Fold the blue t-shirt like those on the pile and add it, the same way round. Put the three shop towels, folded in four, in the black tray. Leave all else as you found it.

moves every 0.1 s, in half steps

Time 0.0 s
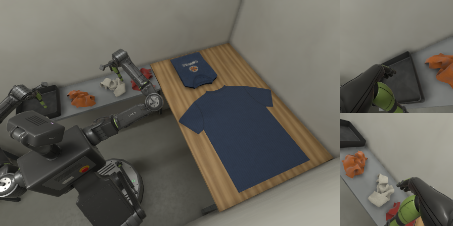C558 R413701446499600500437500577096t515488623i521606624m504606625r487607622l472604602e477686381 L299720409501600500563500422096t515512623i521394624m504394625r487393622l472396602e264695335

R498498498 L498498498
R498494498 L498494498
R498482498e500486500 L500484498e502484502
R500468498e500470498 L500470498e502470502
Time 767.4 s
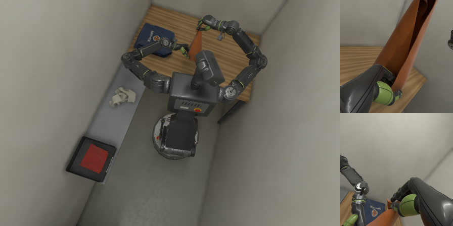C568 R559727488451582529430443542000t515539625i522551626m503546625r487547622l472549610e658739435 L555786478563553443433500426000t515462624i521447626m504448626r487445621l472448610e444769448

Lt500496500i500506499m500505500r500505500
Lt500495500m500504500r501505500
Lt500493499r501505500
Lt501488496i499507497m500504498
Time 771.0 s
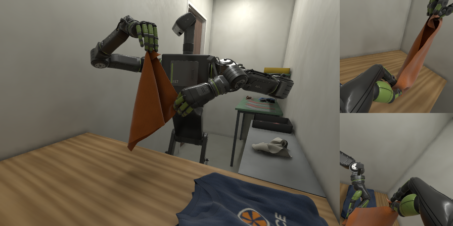C514 R484484418529584454544445429000t515539625i522551626m503546625r487547622l472549610e405489501 L507533412448567553574505567000t515460625i522451625m508452626r488453621l472451610e616513441

R470516493501518501500 L488488475486494494500
R469516492504516501500 L487488476484494493500
R469516492504516501500 L487488476484492493500
R466516492504516501500 L486486475484492493500
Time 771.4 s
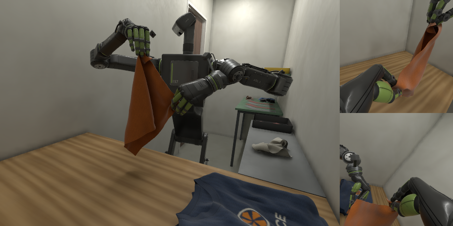C514 R477488416522585453535448422000t515539625i522551626m503546625r487547622l472549610e404490503 L505531406449575542571509570000t515460625i522451625m508452626r488453621l472451610e613510439

R465516493503516503500 L486486475484494493500
R463518492503516503500 L487486476486494492500
R463520492503516500500 L486486477486494492500
R463520492503518500500 L484484476484492493500
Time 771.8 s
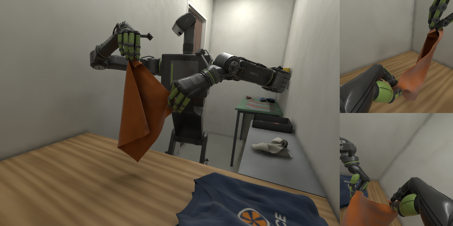C514 R469493413516587453526450417000t515539625i522551626m503546625r487547622l472549610e403491505 L502529400452582532569512572000t515460625i522451625m508452626r488453621l472451610e609507436

R465520493504518501500 L484486476484492493500
R466518492504516501500 L487486476484494493500e482476490
R466518489503516503500 L487486476484494493500
R466520489503516503500 L484486476484494493500
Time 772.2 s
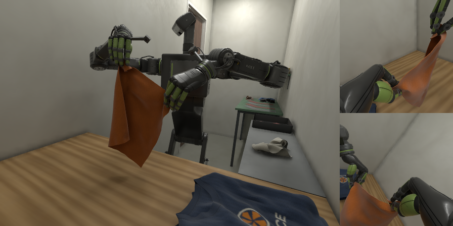C514 R461497411509588454516453413000t516539625i522552626m503546625r487547622l472549610e402492507 L498526394456587520566517573000t515460625i522451625m508452626r488453621l472451610e605502434

R469522489504516501500 L484488476484494493500
R470522488504516501500 L484486476484494493500
R472520486504516501500 L484486476484496493500
R472520486503516500500e503502494 L483486478483496492500
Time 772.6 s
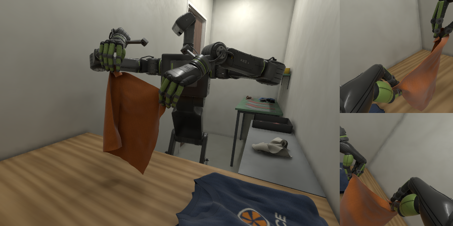C514 R454503408503590456506456411000t516539625i522552626m503546625r487547622l472549610e402494506 L495524387460591509565521573000t515460625i522451625m508452626r488453621l472451610e600499432

R472522486504516499500e504502493 L483488478483496492500
R470522485506514500500e503502494 L481488479483496492500
R473524485506514500500 L483490478483496492500
R473520485503516500500 L480486478483496492500
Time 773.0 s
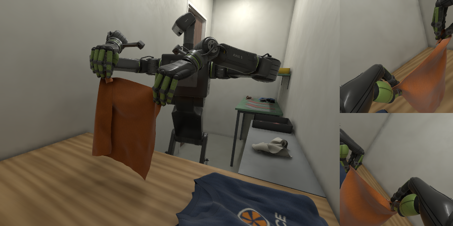C514 R448507404499591459497459409000t516539625i522552626m503546625r487547622l472549610e403494505 L491522382465594498564526572000t515460625i522451625m508452625r488453621l472451610e594496430

R474524483504516501500 L480488478484496493500
R473524482506514500500 L480488478484496493500
R474524483506514500500 L481488479483498492500
R474524483503516500500 L480488480483498492500
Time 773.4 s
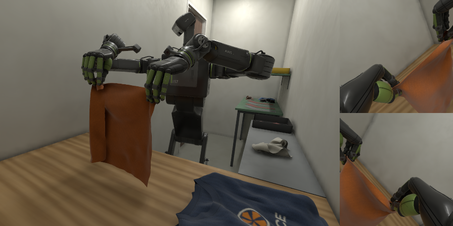C514 R442513400495593463487462408000t516539625i522552626m503546625r487547622l472549610e404496503 L487521376471595486564530571000t515460625i522451625m508452625r488453621l472451610e587494429

R479522485503514500500 L481488482484496493500
R481520485504512501500 L483490483486496494500
R486516489503510500500 L486492486489498494500
R489510492503508500500 L490494490491498497500
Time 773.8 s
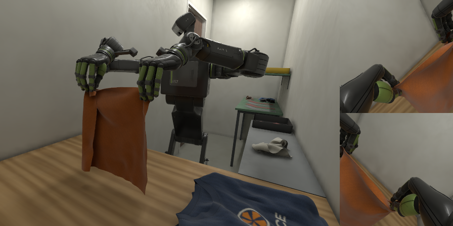C514 R436519397492594466478465409000t516539625i522552626m503546625r487547622l472549610e405498500 L482519372476594476564534569000t515460625i522451625m508452625r488453621l472451610e581492429

R496504496
L501496501497500500500
hold
hold
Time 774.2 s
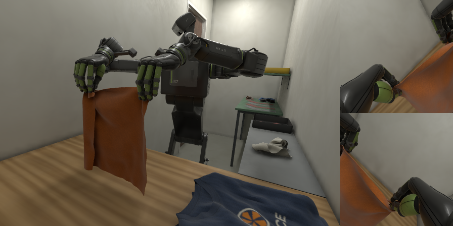C514 R436519396491594467477466409000t516539625i522552626m503546625r487547622l472549610e406498499 L482519371477594474564535568000t515460625i522451625m508452625r488453621l472451610e580492429

hold
hold
R504496501 L504498501
hold
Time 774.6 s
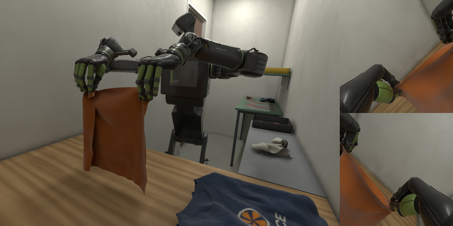C514 R436519396491594467477466409000t516539625i522552626m503546625r487547622l472549610e406498499 L482519371477594474564535568000t515460625i522451625m508452625r488453621l472451610e580492429

hold
hold
hold
hold
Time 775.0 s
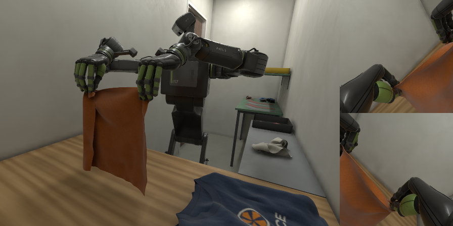C514 R436519396491594467477466409000t516539625i522552626m503546625r487547622l472549610e406498499 L482519371477594474564535568000t515460625i522451625m508452625r488453621l472451610e580492429

hold
hold
hold
hold
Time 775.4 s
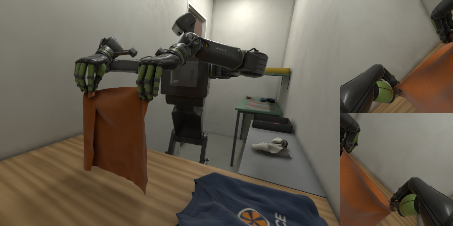C514 R436519396491594467477466409000t516539625i522552626m503546625r487547622l472549610e406498499 L482519371477594474564535569000t515460625i522451625m508452625r488453621l472451610e580492429

hold
hold
hold
hold
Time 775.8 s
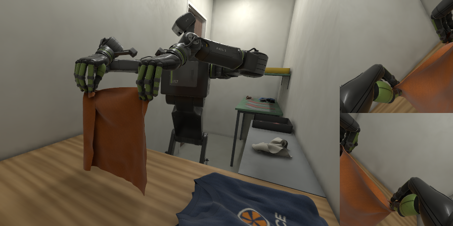C514 R436519396491594467477466409000t516539625i522552626m503546625r487547622l472549610e406498499 L482519371477594474564535568000t515460625i522451625m508452625r488453621l472451610e580492429

hold
hold
hold
hold
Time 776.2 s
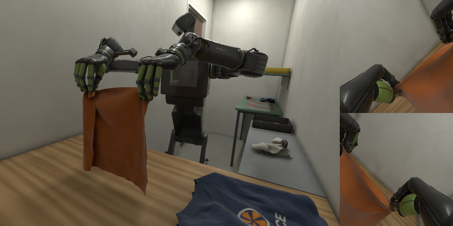C514 R436519396491594467477466409000t516539625i522552626m503546625r487547622l472549610e406498499 L482519371477594474564535568000t515460625i522451625m508452625r488453621l472451610e580492429

hold
hold
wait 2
R501506504500502500500 L504506504501500499500
R503514508501504499500 L509516506501498499500
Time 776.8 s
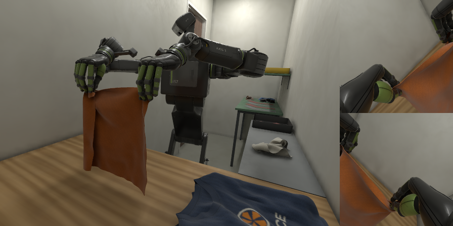C514 R436519396491594467476466409000t516539625i522552626m503546625r487547622l472549610e406498499 L482519371477594475564534569000t515460625i522451625m508452625r488453621l472451610e580492429

R503522514501506499500 L510524507501496499500e507502501
R503526517503506500500 L513526510503496497500e506502500
R506528520504508499500 L514526514503496497500
R507524521504508499500 L514526517504496499500
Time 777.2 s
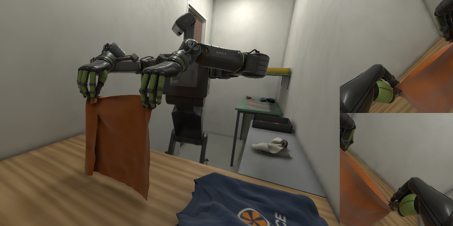C514 R437524399491595469473467409000t516539625i522552626m503546625r487547622l472549610e405500500 L484524373479595476563532571000t515460625i522451625m508452625r488453621l472451610e582493429

R512524525504506499500 L517526520503498497500
R514518528504504499500 L519518524503500497500
R517514531504502499500 L520514531503500497500
R517512534506502500500e494498509 L520514534504500496500
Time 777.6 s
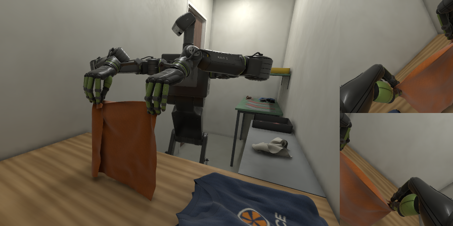C514 R439530405491596472468471410000t516540625i522552626m503546625r487547622l472549610e405502502 L488530378481596478563529572000t515460625i522451625m508452625r488453621l472451610e586496429

R517512537506502500500 L523512534504500496500
R520510537504502499500 L523510537504500496500
R522512538504502499500 L523512537
R520510537504502499500 L523512537504500499500
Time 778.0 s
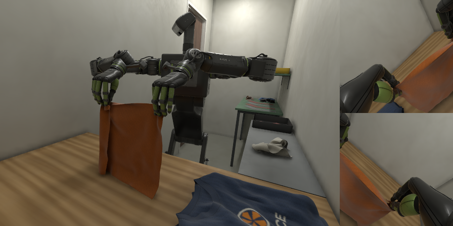C514 R443533413492597475466474409000t516540625i522552626m503546625r487547622l472549610e403502504 L492533386484597480563526573000t515460625i522451625m508452625r488453621l472451610e591497430

R519514535507500499500 L522512535506500497500
R520516534507500499500 L520514534504500496500
R519516532506500497500 L519518532504500496500
R517518531506500497500 L517518531504500496500e511502503
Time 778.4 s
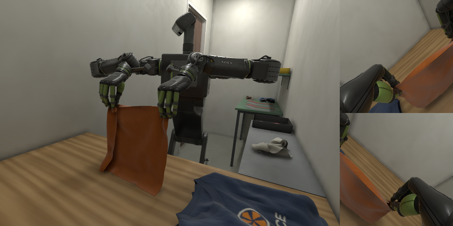C514 R447537420493598480466478409000t516540625i522552626m503546625r487547622l472549610e403504505 L496537393486598483564522574000t515460625i522451625m508452625r488453621l472451610e595498431

R516520530507500499500 L516520530504500496500e511500503
R516522530507500499500 L517520528504500496500
R516522530506500497500 L517524528507500496500
R516522530504500499500 L516524530507500496500
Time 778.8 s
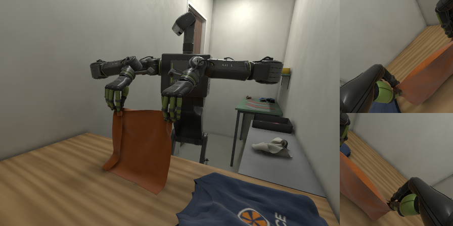C514 R450541425494598484465483408000t516540625i522552626m503546625r487547622l472549610e402506506 L499541398489598486564518575000t515460625i522451625m508452626r488453621l472451610e598499431

R517524528504500499500 L516524530504500496500
R516524527507500499500e499504501 L517524528504500496500
R516524527507500499500 L517524528504500496500
R517524528506500497500 L516524527504500496500
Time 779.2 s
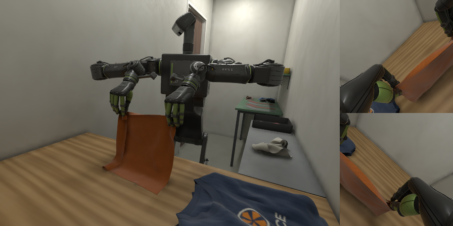C514 R454547432496599488465487407000t516540625i522552626m503546625r487547622l472549610e402507507 L503547405492599490565512575000t515460625i522451625m508452626r488453621l472451610e600501432

R517524528506500497500 L516524527506500497500
R514524528507500499500 L514524528507500496500
R514524528507498499500 L514524528506502494500
R516526527506500497500 L516524527504502496500e506504503
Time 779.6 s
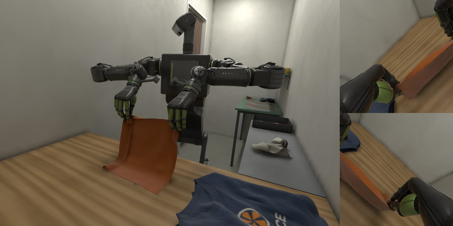C514 R457553438497600493465492407000t516540625i522553626m503546625r487547622l472549610e403510508 L506553411495600494565507576000t515460625i522451625m508452626r488453621l472451610e602503433

R516526527506500497500 L516526527504500496500e506506503
R514526525507500499500 L514526525504500496500e506510503
R513524524507500499500 L514524525504500496500e506510503
R513522521 L513522521506500497500e506508503
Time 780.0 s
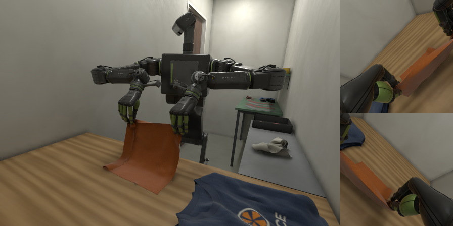C514 R460559443499600498465497407000t516540625i522553626m503546625r487547622l472549610e403512508 L509559416498600497565503576000t515460625i522451625m508452626r488453621l472451610e603505434

R509516517504500499500 L510516518506500497500
R506512514 L507512513503500497500
R503506508 L504506507
hold
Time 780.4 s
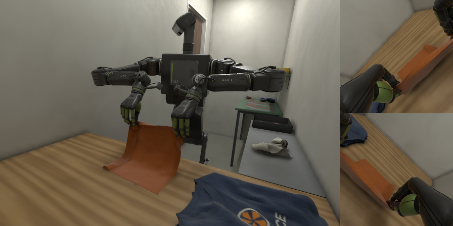C514 R462562446500600500464500407000t516540625i522553626m503546625r487547622l472549610e403514508 L511562419500600500565500576000t515460625i522451625m508452626r488453621l472451610e604506434

R501498501
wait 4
Rt503531484i497480491m502494496r500502500l500502500
Rt501514493i499496498m501505499r500507500l499509501
Rt499492499i499510499m501519500r500517500l498517501
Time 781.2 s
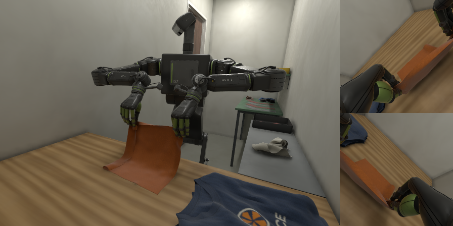C514 R462562446500600500464500407000t516541624i522555627m503550625r487551622l472555610e403514508 L511562419500600500565500576000t515460625i522451625m508452626r488453621l472451610e604506434

Rt498484500i499515499m500518501r500519501l500516500
Rt499480501i499515498m501513500r501511500
Rt499489501i499509500m501508500r500507499l501506499
Rt500497500i500503500r500504499l501504499
